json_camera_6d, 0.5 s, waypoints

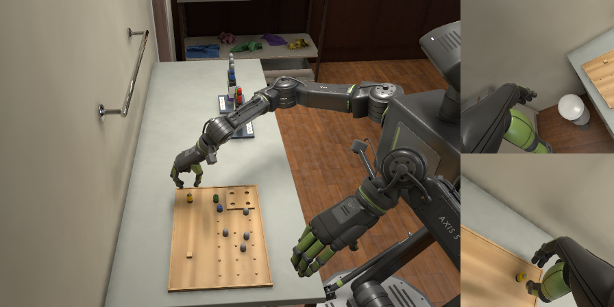R -133 96 1291, 1 79 61, -100 -2 3, 31, tips 14 24 125, 23 70 125, 6 70 125, -10 41 66, -21 39 59. L 179 186 761, 1 79 61, 96 -18 21, 96, tips 15 12 123, 21 -106 124, 4 -106 125, -13 -107 122, -28 -104 102. Base. Camera 949, -1 -79 -61
{"right": {"position": [-0.133, 0.096, 1.291], "rotation": [-0.036, 0.610, -0.791, -0.999, -0.017, 0.033], "gripper": 0.031, "thumb": [0.014, 0.024, 0.125], "index": [0.023, 0.070, 0.125], "middle": [0.006, 0.070, 0.125], "ring": [-0.010, 0.041, 0.066], "little": [-0.021, 0.039, 0.059]}, "left": {"position": [0.179, 0.186, 0.761], "rotation": [-0.278, -0.583, 0.764, 0.961, -0.180, 0.212], "gripper": 0.096, "thumb": [0.015, 0.012, 0.123], "index": [0.021, -0.106, 0.124], "middle": [0.004, -0.106, 0.125], "ring": [-0.013, -0.107, 0.122], "little": [-0.028, -0.104, 0.102]}, "base": [0.000, 0.000, 0.000]}

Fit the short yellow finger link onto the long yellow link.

{"right": {"position": [-0.134, 0.136, 1.323], "rotation": [-0.036, 0.617, -0.786, -0.999, -0.014, 0.035], "gripper": 0.031, "thumb": [0.015, 0.024, 0.125], "index": [0.023, 0.070, 0.125], "middle": [0.006, 0.070, 0.125], "ring": [-0.010, 0.041, 0.066], "little": [-0.021, 0.039, 0.060]}, "left": {"position": [0.179, 0.186, 0.761], "rotation": [-0.278, -0.582, 0.764, 0.961, -0.179, 0.213], "gripper": 0.096, "thumb": [0.015, 0.012, 0.123], "index": [0.021, -0.106, 0.124], "middle": [0.004, -0.106, 0.125], "ring": [-0.013, -0.107, 0.122], "little": [-0.028, -0.104, 0.102]}, "base": [0.000, 0.000, 0.000]}
